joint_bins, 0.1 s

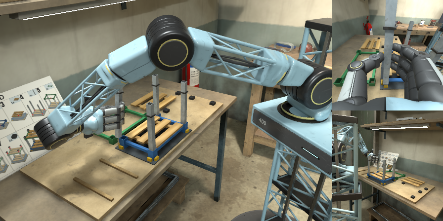R joints 9 65 -15 69 -42 108 -131, 621 -373 206, -86 -48 -16, -49 87 0, 14, tips 0 -20 175, 30 18 177, 0 18 177, -30 17 178. Torso joints 564. Base. Camera 831 584 718, -36 -81 -47, -91 41 -2

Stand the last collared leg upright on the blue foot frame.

125 132 120 127 130 129 126 1 128 128 128 128 128 128 128 128 128 128 128 128 127 128 128 128
